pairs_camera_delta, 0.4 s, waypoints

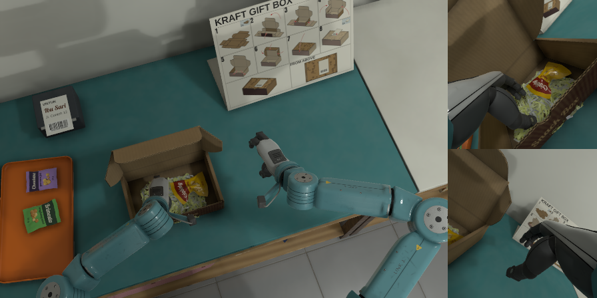R 91 26 1292, -21 15 97, -28 -96 9, 62, tips 15 9 125, 21 85 125, 4 85 125. L -161 140 1348, 1 38 93, 17 91 -38, 51, tips 15 -14 124, 21 -80 125, 4 -80 125. Base. Camera 1338, 0 -38 -93

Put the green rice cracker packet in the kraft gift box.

R: position x=+0 y=+0 z=+0 grip=+1 thumb thumb_x=+0 thumb_y=+0 thumb_z=+0 index index_x=+0 index_y=+0 index_z=+0 middle middle_x=+0 middle_y=+0 middle_z=+0 | L: position x=-3 y=-4 z=+18 thumb thumb_x=+0 thumb_y=+0 thumb_z=-1 index index_x=+0 index_y=+0 index_z=+0 middle middle_x=+0 middle_y=+0 middle_z=+0 | base forward=+0 left=+0 turn_left=+0.0
